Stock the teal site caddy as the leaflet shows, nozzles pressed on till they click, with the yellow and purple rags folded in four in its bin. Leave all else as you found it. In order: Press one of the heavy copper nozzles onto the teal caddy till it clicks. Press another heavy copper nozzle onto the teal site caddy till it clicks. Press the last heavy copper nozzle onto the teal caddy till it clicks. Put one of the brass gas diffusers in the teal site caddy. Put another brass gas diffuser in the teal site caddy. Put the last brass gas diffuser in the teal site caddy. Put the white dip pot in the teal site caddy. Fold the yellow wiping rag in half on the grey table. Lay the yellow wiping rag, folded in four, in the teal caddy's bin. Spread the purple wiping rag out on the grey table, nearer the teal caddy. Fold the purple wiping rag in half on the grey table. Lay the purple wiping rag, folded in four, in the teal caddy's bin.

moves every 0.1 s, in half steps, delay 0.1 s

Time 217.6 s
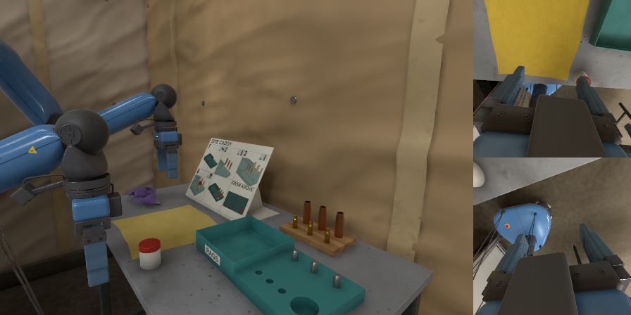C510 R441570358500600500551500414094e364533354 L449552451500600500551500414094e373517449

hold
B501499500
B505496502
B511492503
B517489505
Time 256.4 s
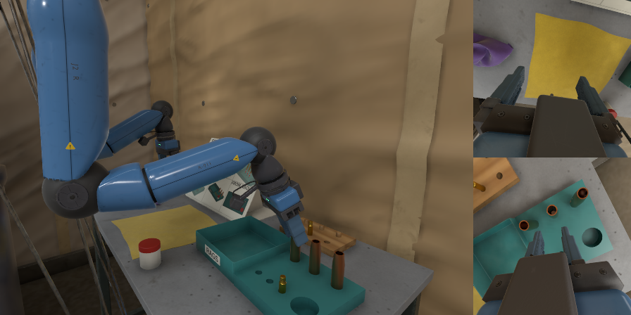C510 R539573394540591513531499405034e443534357 L442562490507600505561500421094e379534442

R542502592500482500500
R540502590503484500500
R542502589503484500500
R543502591500482500500
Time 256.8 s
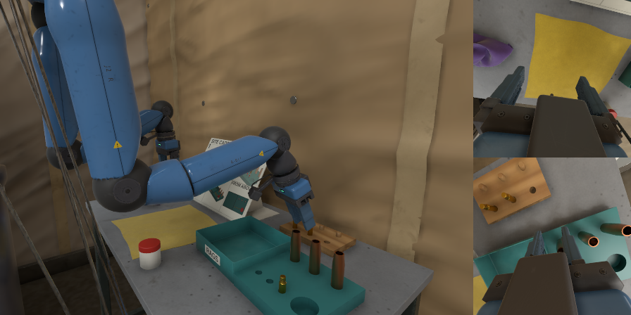C510 R548574414538591518543500410034e458533365 L441562490507600505561500421094e379534442

R543502591500482500500
R542502592502484499500
R540504590502484499500
R537510580500484500500
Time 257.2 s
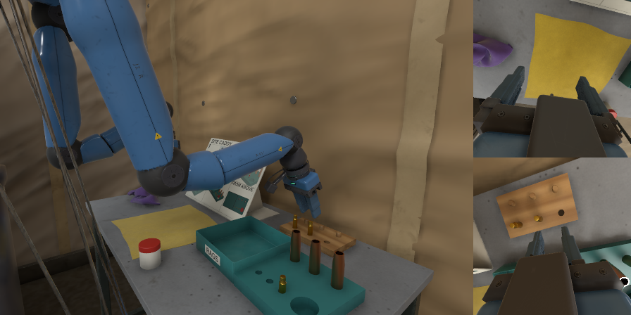C510 R559575437535591523556499417034e472529376 L442562490507600505561500421094e379534442

R531518565500486500500
R517532538
R506538511
R502526499
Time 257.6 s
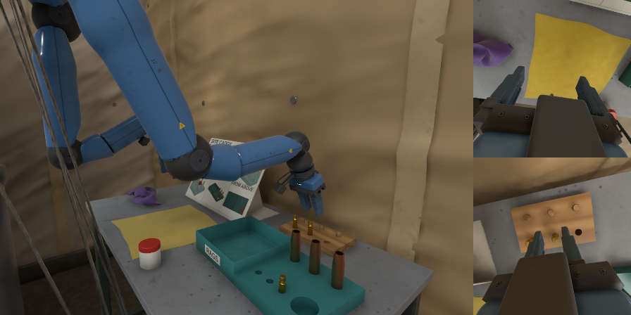C510 R562581444534591524559499420034e478525382 L442562490507600505561500421094e379534442

hold
hold
R499500498
R499504498
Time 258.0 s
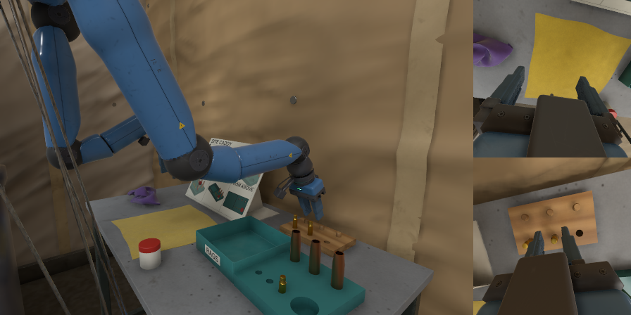C510 R562583444534591525559500420034e478525382 L441562490507600505561500421094e379534442

R500520500
R500538500
R500544500
R500540500
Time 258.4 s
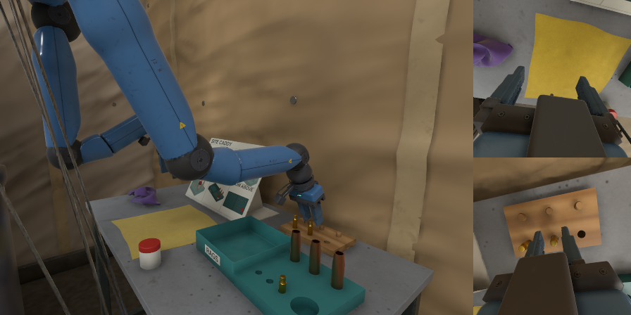C510 R562590444534591525559500420034e479525382 L441562490507600505561500421094e379534442

R500522500
R499506498
hold
R500498500500500500466
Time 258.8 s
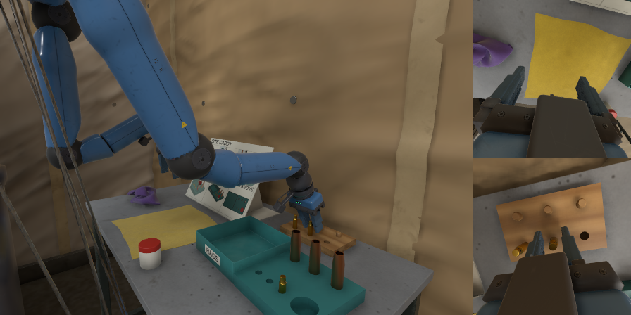C510 R562593444534591525559500420034e479525383 L442562490507600505561500421094e379534442

R500498500
R500500500
hold
hold
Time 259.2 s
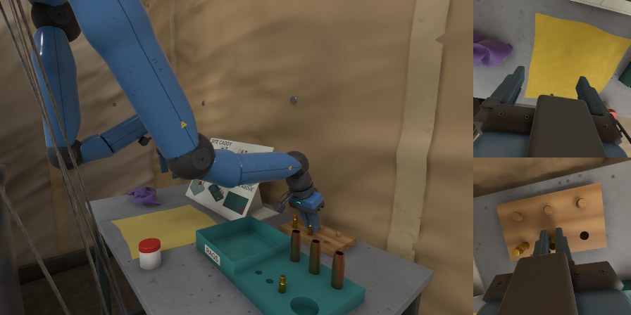C510 R562593444534591525559500420014e479525383 L441562490507600505561500421094e379534442

hold
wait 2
R500472500
R500440500
R498416497
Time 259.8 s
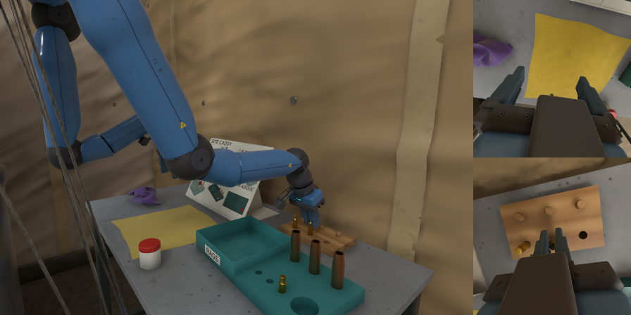C510 R562586444534591525559500420014e478525382 L442562490507600505561500421094e379534442

R493406488
R476422460500506500500
R457450432500512500500
R447474417500514500500
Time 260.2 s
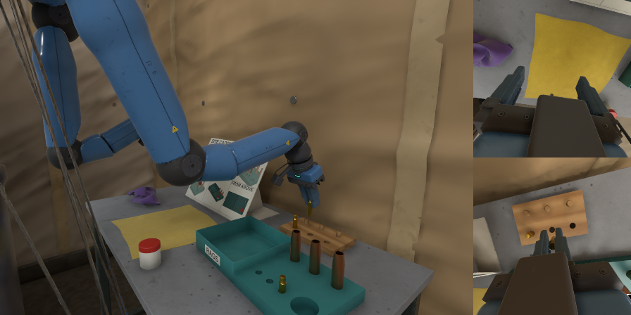C510 R557570436535591523556500417014e472529376 L442562491507600505561500421094e379534442

R445484411500514500500
R443488408500514500500
R443490408500514500500
R443490408500514500500
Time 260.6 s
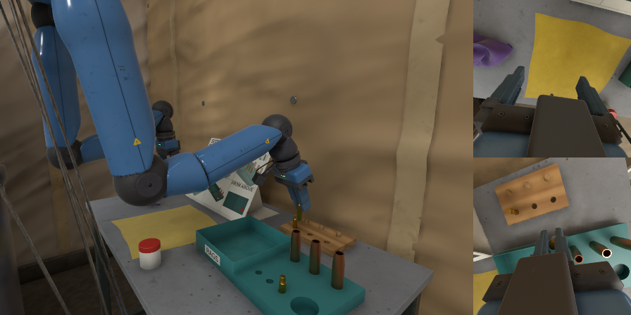C510 R545567416538590520547500412014e456534364 L441562490507600505561500421094e379534442

R443490408498514501500
R444490409498516501500
R444490409500516500500
R445494411500514500500
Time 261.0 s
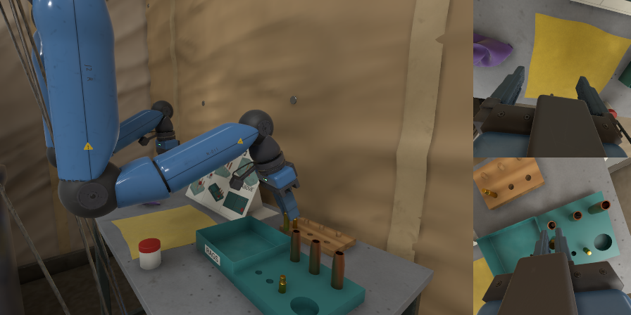C510 R531564394540590516536500407014e439534355 L442562490507600505561500421094e379534442

R449504418498514501500
R464530444498510501500
R482556471
R494568489
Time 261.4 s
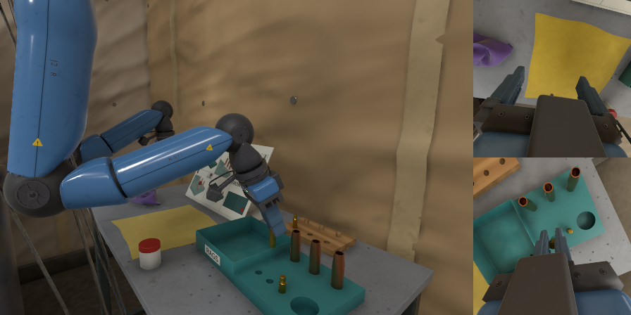C510 R524570384540591513531500405014e426531352 L441562490507600505561500421094e379534442

R498568497
R500562500
R500550500
R499528498
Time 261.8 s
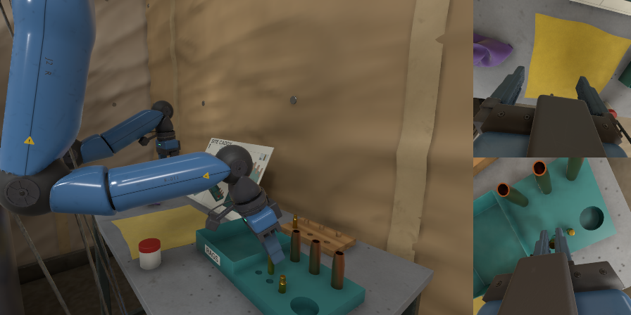C510 R524584383540591513531500405014e424531352 L442562490507600505561500421094e379534442

hold
hold
hold
R501514502
R501528502
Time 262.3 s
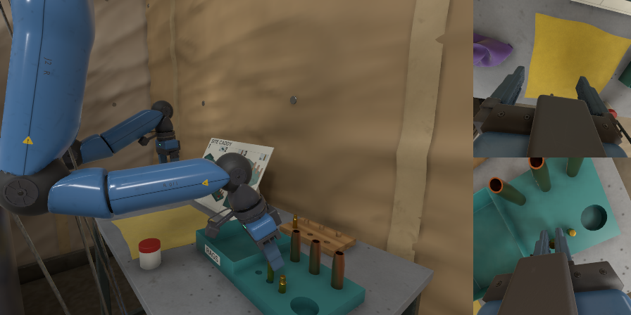C510 R524585383540591513531500405014e424531352 L441562490507600505561500421094e379534442

R501532502
R501530502
R501518502
hold
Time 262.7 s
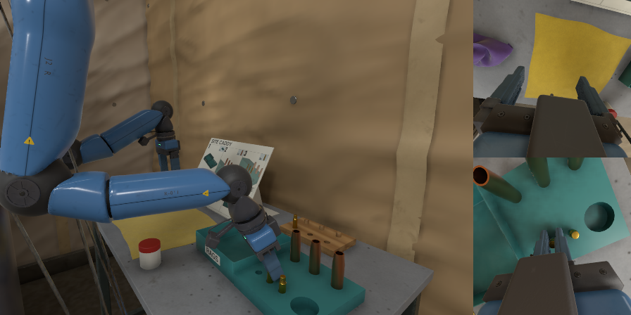C510 R524592383540591513531500405014e425531352 L441562490507600505561500421094e379534442

hold
R501500502
hold
hold
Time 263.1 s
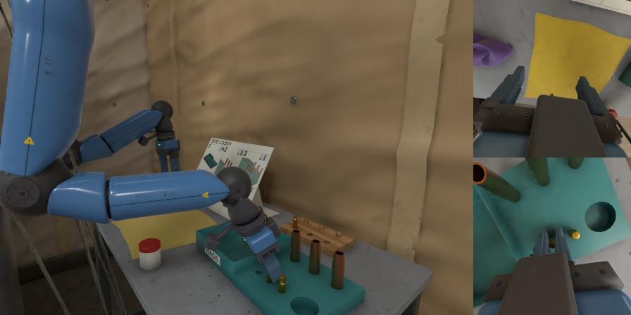C510 R524592383540591513531500405014e425531352 L441562490507600505561500421094e379534442

hold
R500500500500500500500
hold
hold
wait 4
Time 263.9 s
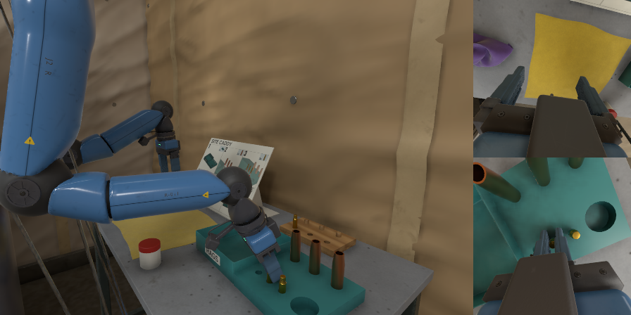C510 R524592383540591513531500405014e425531352 L441562490507600505561500421094e379534442

hold
R500500500500500500513
hold
hold
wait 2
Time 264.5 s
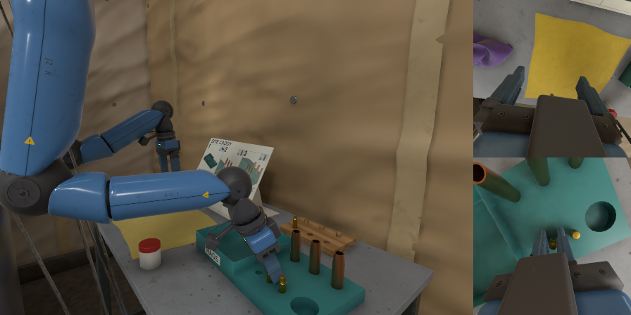C510 R524592383540591513531500405027e425531352 L441562490507600505561500421094e379534442

hold
hold
hold
hold
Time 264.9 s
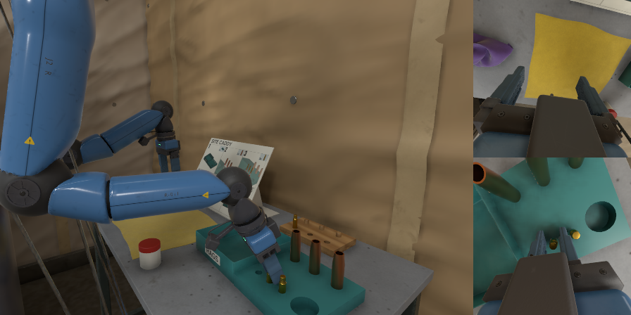C510 R524592383540591513531500405027e425531352 L441562490507600505561500421094e379534442

R501474502502500499500
R501448502
R502426506
R508416517500500500507
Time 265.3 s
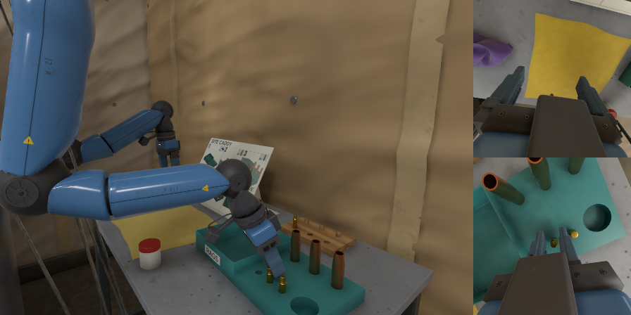C510 R524584384540590513531500405027e424531351 L442562490507600505561500421094e379534442

R520438548500492500500
R532470577500486500500
R539492592498484501500
R538502597498482501500
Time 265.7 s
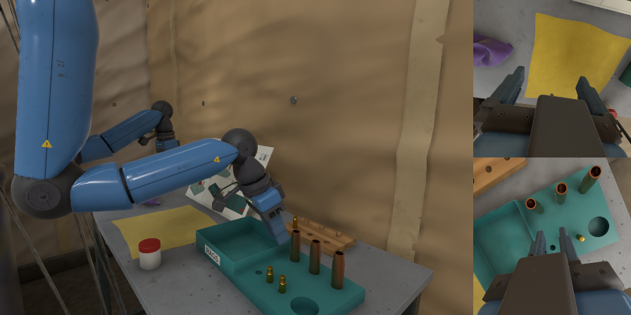C510 R529573396540590516537500407033e437533354 L441562490507600505561500421094e379534442

R538502597501482502500
R536502594503484500500
R536502594502484499500
R536502594500484500500
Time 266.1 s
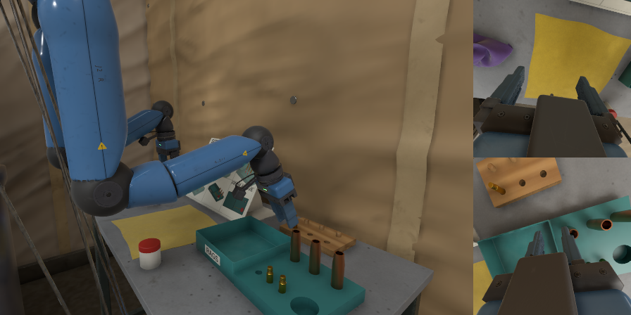C510 R538574417537591520549500413034e452534362 L442562490507600505561500421094e379534442

R537502596500484500500
R537502596502482499500
R537502596503482500500
R537502593501484502500
